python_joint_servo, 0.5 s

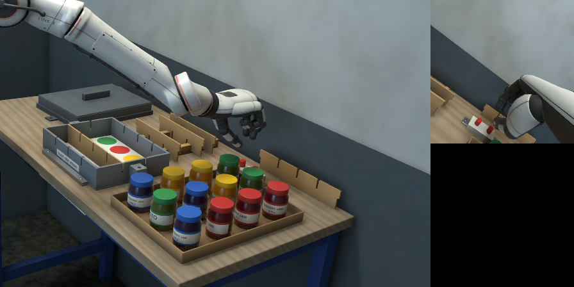R joints 19 30 91 91 35 -123, 845 -118 122, 50 11 -86, 84 20 51, 20, tips 21 46 176, 34 87 178, 9 88 178, -14 57 94, -30 56 85. Torso joints 401. Base. Camera 9 -1335 690, 49 79 -38, 87 -48 12
arm.servo_j([0.338, 0.519, 1.595, 1.580, 0.604, -2.154])
arm.gripper.move(0.020)
arm.move_thumb(0.021, 0.046, 0.176)
arm.move_index(0.034, 0.087, 0.178)
arm.move_middle(0.009, 0.088, 0.178)
arm.move_ring(-0.014, 0.057, 0.094)
arm.move_little(-0.030, 0.056, 0.085)
torso.move(0.401)
base.move(0.000, 0.000, 0.000)

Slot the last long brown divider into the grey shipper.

arm.servo_j([0.388, 0.848, 1.172, 1.640, 0.696, -2.223])
arm.move_thumb(0.022, 0.046, 0.176)
arm.move_little(-0.030, 0.056, 0.084)
